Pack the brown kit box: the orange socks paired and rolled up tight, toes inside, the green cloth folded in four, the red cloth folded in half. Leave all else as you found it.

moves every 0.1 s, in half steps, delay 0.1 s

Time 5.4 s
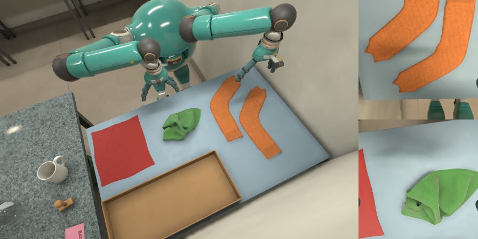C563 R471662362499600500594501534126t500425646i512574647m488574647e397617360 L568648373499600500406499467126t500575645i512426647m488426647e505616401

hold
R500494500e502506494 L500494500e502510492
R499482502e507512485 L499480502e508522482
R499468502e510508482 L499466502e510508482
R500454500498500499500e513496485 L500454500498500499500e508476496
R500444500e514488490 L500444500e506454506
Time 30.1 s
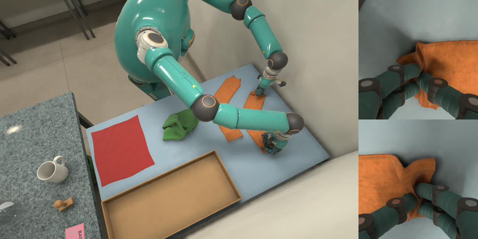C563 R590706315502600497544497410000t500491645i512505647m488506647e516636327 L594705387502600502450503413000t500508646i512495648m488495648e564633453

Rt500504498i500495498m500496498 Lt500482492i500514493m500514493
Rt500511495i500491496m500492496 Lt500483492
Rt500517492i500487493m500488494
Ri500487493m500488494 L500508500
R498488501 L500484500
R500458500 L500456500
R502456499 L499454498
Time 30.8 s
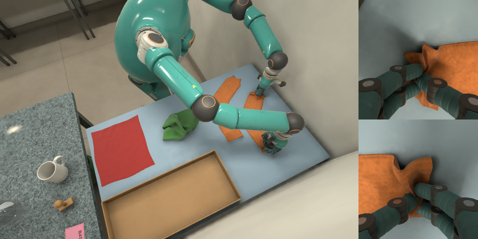C563 R589705315501600497544497410000t500492645i512504647m488504647e515636326 L594704387501600503450503413000t500507645i512497647m488496647e564632453

R498480501 L498480501
hold
hold
hold
hold
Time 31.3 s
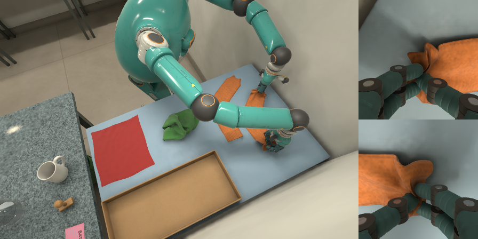C563 R590699315501600497544497410000t500492645i512504647m488504647e515633326 L594698387501600503450503413000t500507645i512497647m488496647e565628454

R496490501 L496490501
R495476504497502499500 L494478502502500499500
R489458506 L493460504505502496500
R485446507496504499500 L487450506509504495500
R482442510495504497500 L484444509509504495500
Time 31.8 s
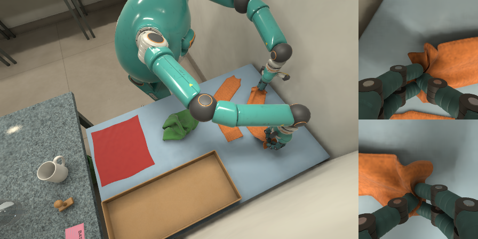C563 R588692316502600496543495410000t500492645i512504647m488504647e513630324 L592692388503600505449506414000t500507645i512497647m488496647e565625455

R475446514495504497500 L481448513509502495500
R459458522496504499500 L468458519509502495500
R445472531496504499500e449472475 L456470525510504492500
R434482536495504497500e441474473 L447480532510504492500
R430484538495504497500e437476476 L444484535511504494500
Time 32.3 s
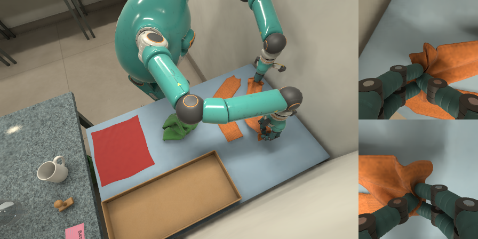C563 R577680322504599490539489408000t500492645i512504647m488504647e502623319 L584680393510599513447517417000t500507645i512497647m488496647e566615458

R428486538496504499500e439478480 L442484536513504494500
R429486540496506499500e444478485 L442484534513504494500
R426490539494506500500e446482488 L442486534511504494500
R428488536495504497500e449476493 L443484531509504495500
R430496531497502499500 L442494528508504497500
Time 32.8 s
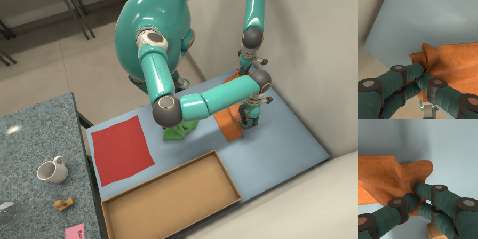C563 R557676332506598483534482408000t500492645i512504647m488504647e486616313 L568676403517596523445528421000t500507645i512497647m488496647e567606463

R434502524498502501500 L439502520
R437508512 L439508512498500501500
R441514507 L441514507497500503500
R453512505 L454512502497500503500
R469510502 L468508500497500503500
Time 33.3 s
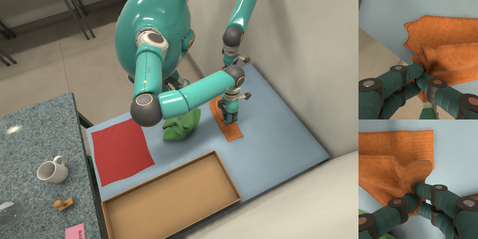C563 R540678337507598482533481408000t500492645i512504647m488504647e471612312 L552677407517596523444529422000t500507645i512497647m488496647e567604463

R485506501 L485504501
hold
hold
hold
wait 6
R500508500 L500510500
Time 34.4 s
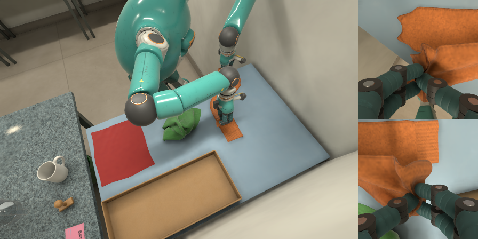C563 R537679337506598482533481407000t500492645i512504647m488504647e468610312 L549678407516596522444527422000t500507645i512497647m488496647e566604462

R502518499 L502520499
R504532499 L504532501
R508540497 L508542499e500514494
R511544496 L513544500e503520495
R518544498 L518542498502502499500
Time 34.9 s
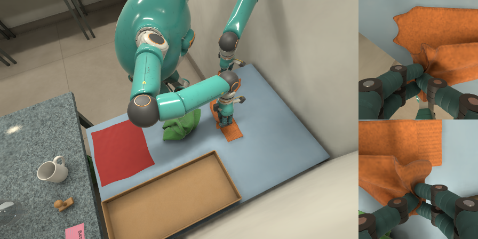C563 R538685337506598482533481407000t500492645i512504647m488504647e470612312 L550684407516596522444527422000t500507645i512497647m488496647e567607461

R523542499498500501500 L523544499
R527536498 L527538498501500497500
R527536498 L527536498
R527534498 L527532498501500497500
R525530498 L525530498
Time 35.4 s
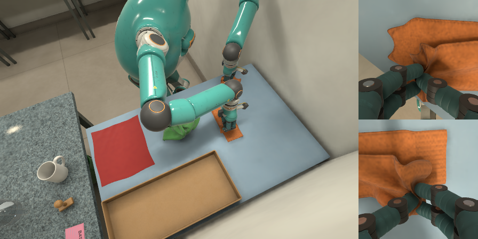C563 R544696336506598482533481408000t500492645i512504647m488504647e477619312 L556695407517596524444529422000t500507645i512497647m488496647e568614460

R520526498 L521528499502500499500
R518522498 L518522498
R515520499 L515520499
R511514501 L511514501
R508508499 L506510500
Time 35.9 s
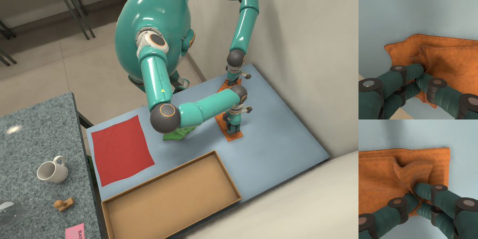C563 R550703336506598482533481408000t500492645i512504647m488504647e483624312 L562702406518595525444530423000t500507645i512497647m488496647e568619460

R504504499
hold
hold
Ri500487494 L503500501502500499500t500485492i500512494
R501502497t500505496i500497497m500499498 Lt500494496i500503497m500504496
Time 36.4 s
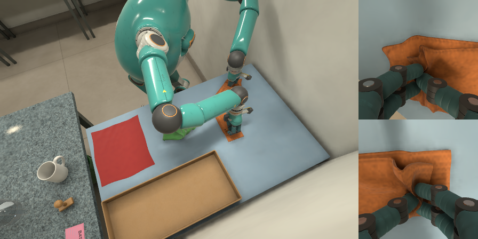C563 R551704335506598482533481408000t500492645i512504647m488504647e484625312 L563704406518595525444530423000t500507645i512497647m488496647e568620460

R501502496t500486500i500517500m500518500 L503502501501500497500t500511499i500486499m500487499
R503502495t500473501i500525500m500526501 L503502503501500497500t500523500i500479500m500478499
R503502495t500471501i500525501m500524501 L502500506504500499500t500525501i500477500m500478500
R503502495t500474500i500521500m500520500 L504500505504500499500t500521501i500482501m500482501
R501506496t500479499 L503504503t500516501m500491500
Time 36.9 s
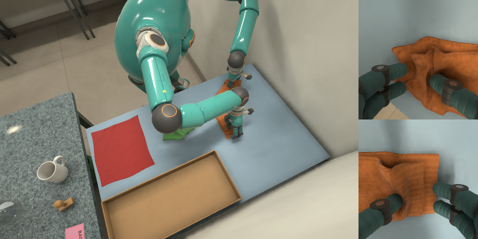C563 R551704334506598482533481408039t500471645i512527647m488527647e484625312 L564703407519594527445533423030t500524644i512477646m488476646e568620459

R501508496t500483499 L503506503503500497500t500514501
R501508496t500487500 L504506505t500514502
R500510494500500500500t500491501 L504508505504500499500
R500510494 L504510505504500499500t500512502
R500510494t500496502 L504510505505500496500
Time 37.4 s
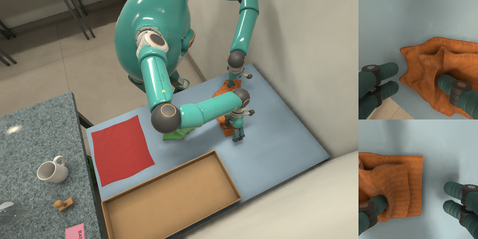C563 R552704333507598482533481407063t500457644i512536647m488536647e484624312 L564703408521594529445535424043t500531644i512470647m488470646e568619459

R500512494t500498502 L504512507t500511503
R500510494t500500502 L504510507506500498500
R500500494t500503502 L505500509506500498500
R502484493t500504502 L504486507507500496500t500507503
R501454496497498499500t500506501 L504456505
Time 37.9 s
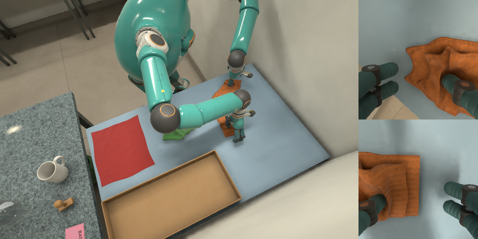C563 R552703331506598483533482407063t500456646i512536647m488536647e483624312 L565701410522593530446538425050t500537646i512470647m488470646e568619459

R500424500t500505500e487464500 L501428502505500496500t500500501
R500412500t500504499e486462502 L498414501t500493499
R500418500t500503499e489470504 L498418501504500499500t500491498
R500436500 L500434500504500499500
R498458501 L501458502
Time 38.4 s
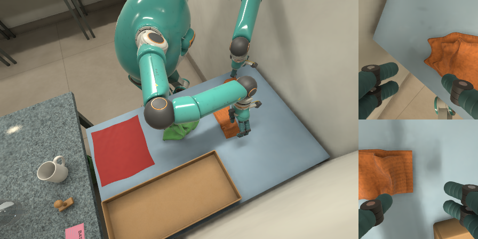C563 R552683331507598482533481408057t500463646i512536647m488536647e480616312 L565682410525591534447542426046t500534646i512470647m488470646e566607460

R499476498 L502476499
Lt500499500
hold
hold
hold
B500500499
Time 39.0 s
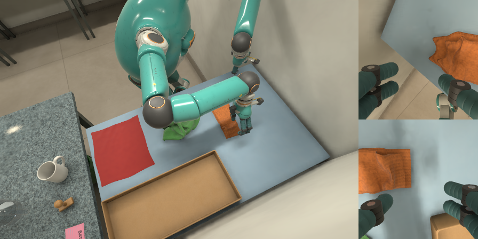C563 R552679331507598482533481408056t500463646i512536647m488536647e479615312 L566678410525591534447542427044t500531645i512470647m488470646e566604461

B497498493
B493494482
B488490469
B483487456
R497500499 B479484445
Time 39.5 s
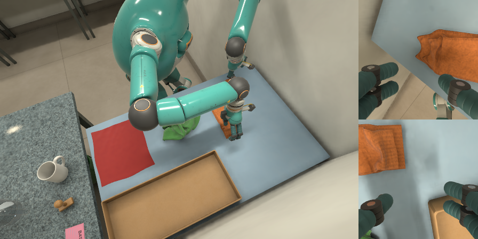C563 R539679323505598482527481406056t500463646i512536647m488536647e469615310 L558678402527591533442542430044t500531645i512470647m488470646e563605454

B476481437
B473479431
B472478427
B471478425
B471479426
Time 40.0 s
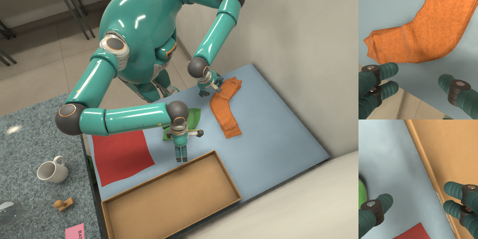C563 R486679303501598481502481402056t500463646i512536647m488536647e418615309 L525678374535590525426543448044t500531645i512470647m488470646e544605425

B473480430
B475481436
B478483443
B482486452
B486489463
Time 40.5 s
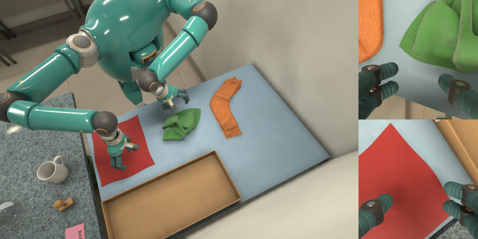C563 R432679297496598481478481404056t500463646i512536647m488536647e365615320 L487678357540590516416543467044t500531645i512470647m488470646e517605401

B491493476
B496497489
hold
hold
hold
